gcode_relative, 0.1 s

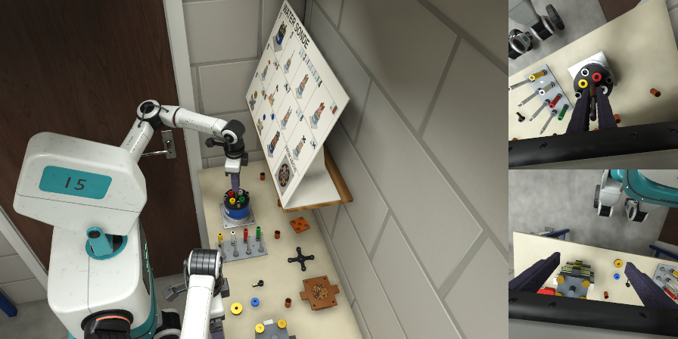R 295 -194 262, 0 0 -100, 0 100 0, 128. L 465 311 165, 0 0 -100, 35 94 0, 13. Base. Camera 280 -642 1254, 18 67 -72, 97 -25 1

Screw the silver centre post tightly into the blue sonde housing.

T2 G91 G1 X0.0 Y0.0 Z0.0 A0.0 B0.0 C-0.1 S27.7
